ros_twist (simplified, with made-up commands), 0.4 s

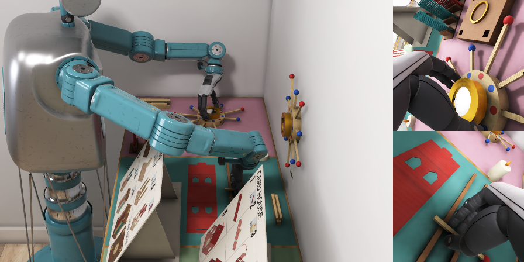R 499 -343 19, -11 -11 -99, 27 95 -14, 11, tips 15 34 124, 21 60 125, 4 60 125. L 569 101 40, 18 -19 -97, 73 69 0, 75, tips 15 -2 125, 21 -92 125, 4 -92 125. Base. Camera -51 -1600 1067, 27 81 -52, 95 -31 1

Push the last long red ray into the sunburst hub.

right_twist: {linear: {x: 0.000, y: 0.000, z: 0.000}, angular: {x: 0.00, y: 0.00, z: 0.00}}
right_gripper: {position: 0.003}
right_thumb: {thumb_x: 0.000, thumb_y: 0.011, thumb_z: 0.000}
right_index: {index_x: 0.000, index_y: -0.012, index_z: 0.000}
right_middle: {middle_x: 0.000, middle_y: -0.012, middle_z: 0.000}
left_twist: {linear: {x: 0.000, y: 0.000, z: 0.000}, angular: {x: 0.01, y: 0.01, z: 0.01}}
left_gripper: {position: 0.066}
left_thumb: {thumb_x: 0.000, thumb_y: -0.013, thumb_z: 0.000}
left_index: {index_x: 0.000, index_y: 0.015, index_z: 0.000}
left_middle: {middle_x: 0.000, middle_y: 0.013, middle_z: 0.000}
cmd_vel: {linear: {x: 0.000, y: 0.000}, angular: {z: 0.000}}
